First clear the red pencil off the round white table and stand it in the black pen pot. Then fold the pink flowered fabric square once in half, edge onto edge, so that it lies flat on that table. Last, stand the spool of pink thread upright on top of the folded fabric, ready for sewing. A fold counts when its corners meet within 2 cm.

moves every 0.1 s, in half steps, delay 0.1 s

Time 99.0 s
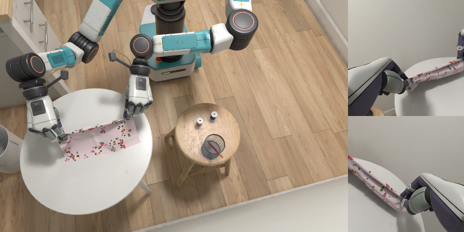C567 R419670305511594469530467411000t516544620i524556621m507555622r492529564l483531556e415683403 L469671324466584457470534589000t523450621i516442621m507466572r492472564l483469556e559637386

L500498500
hold
R500500500
R497500501
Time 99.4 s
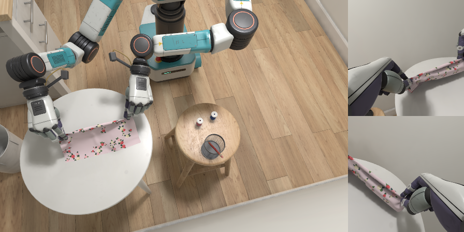C567 R420670305511594469530467411000t516544620i524556621m507555622r492529564l483531556e415683403 L470671324466584457470534589000t523450621i516442621m507466572r492472564l483469556e559637386

L499498502
hold
hold
hold
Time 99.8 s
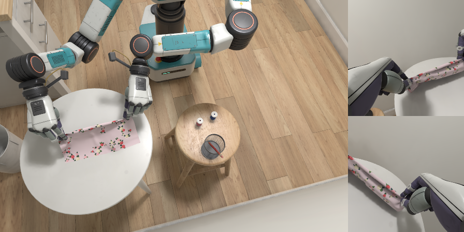C567 R419670305511594468530467411000t516544620i524556621m507555622r492529564l483531556e415684403 L469670324466584457470534589000t523450621i516442621m507466572r492472564l483469556e559637386

hold
R503498499
hold
R502498501
hold
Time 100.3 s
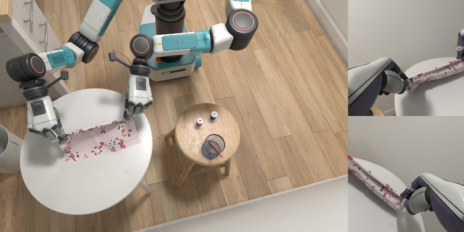C567 R419670305511594469530467411000t516544620i524556621m507555622r492529564l483531556e415683403 L469670324466584457470534589000t523450621i516442621m507466572r492472564l483469556e559637386

hold
hold
hold
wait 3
L499498502
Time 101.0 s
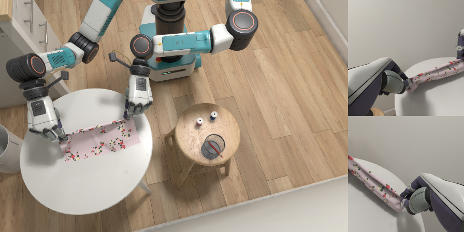C567 R419670305510594469530467410000t516544620i524556621m507555622r492529564l483531556e415684403 L470671324466584457470534589000t523450621i516442621m507466572r492472564l483469556e559637386

hold
R503500499
hold
hold
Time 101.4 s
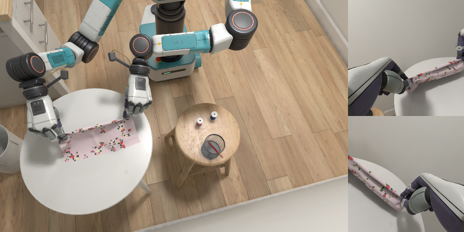C567 R419670305511594469530467411000t516544620i524556621m507555622r492529564l483531556e415684403 L469671324466584457470534589000t523450621i516442621m507466572r492472564l483469556e559637386

hold
hold
hold
R497498503
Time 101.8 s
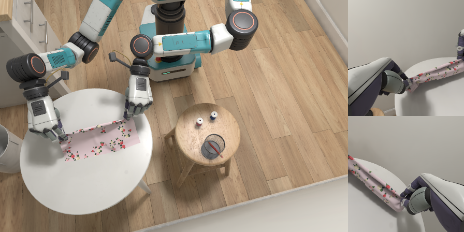C567 R420670305511594469530467411000t516544620i524556621m507555622r492529564l483531556e415684403 L470671324466584457470534589000t523450621i516442621m507466572r492472564l483469556e559637386

hold
hold
hold
hold
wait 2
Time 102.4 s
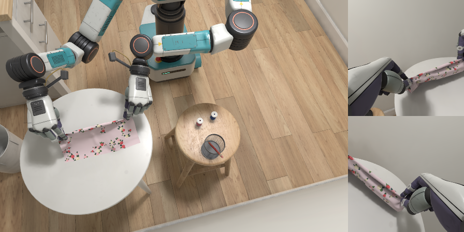C567 R419670305511594469530467411000t516544620i524556621m507555622r492529564l483531556e415684403 L469671324466584457470534589000t523450621i516442621m507466572r492472564l483469556e559637386

hold
hold
R500498500
L500500500
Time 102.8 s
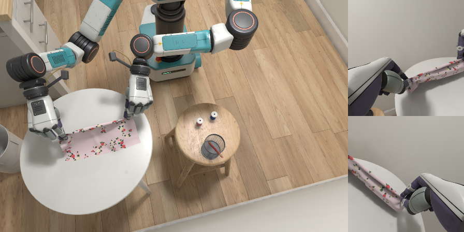C567 R420670305511594469530467411000t516544620i524556621m507555622r492529564l483531556e415684403 L470671324466584457470534589000t523450621i516442621m507466572r492472564l483469556e559637386

R499498502 L499498502
hold
R499498502
hold
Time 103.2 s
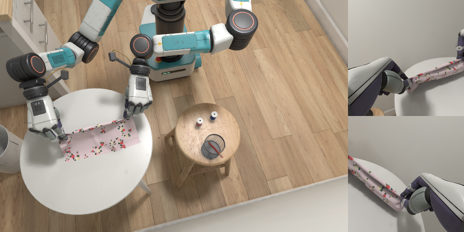C567 R419670305511594468530467411000t516544620i524556621m507555622r492529564l483531556e415684403 L469670324466584457470534589000t523450621i516442621m507466572r492472564l483469556e559637386

hold
L503500499
hold
hold
L499498502
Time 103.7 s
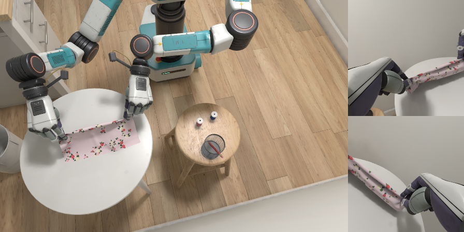C567 R419670305511594469530467411000t516544620i524556621m507555622r492529564l483531556e415684403 L470671324466584457470534589000t523450621i516442621m507466572r492472564l483469556e559638386

hold
hold
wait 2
R500498500
hold
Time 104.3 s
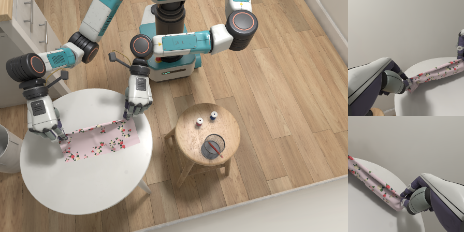C567 R419670305510594469530467410000t516544620i524556621m507555622r492529564l483531556e415684403 L469671324466584457470534589000t523450621i516442621m507466572r492472564l483469556e559638386

R500498500
R503500499
hold
hold
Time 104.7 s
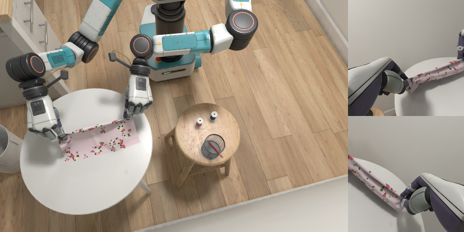C567 R419670305511594469530467411000t516544620i524556621m507555622r492529564l483531556e415683403 L470671324466584457470534589000t523450621i516442621m507466572r492472564l483469556e559638386

R500498500
hold
R499498502
R498498504
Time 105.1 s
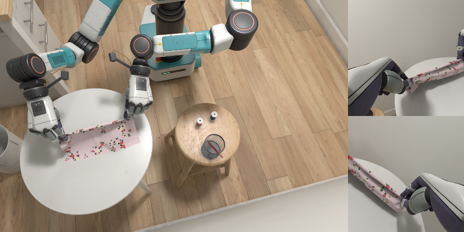C567 R420670304511594469530467411000t516544620i524556621m507555622r492529564l483531556e415683403 L470671324466584457470534589000t523450621i516442621m507466572r492472564l483469556e559638386

hold
hold
hold
hold
hold
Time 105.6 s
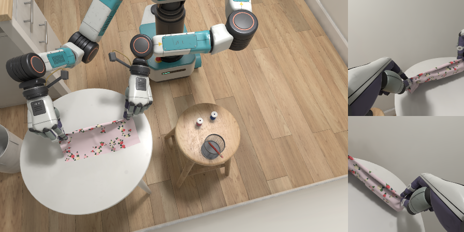C567 R419670305511594468530467411000t516544620i524556621m507555622r492529564l483531556e415684403 L470671324466584457470534589000t523450621i516442621m507466572r492472564l483469556e559638386

hold
hold
R500498500
R497498501
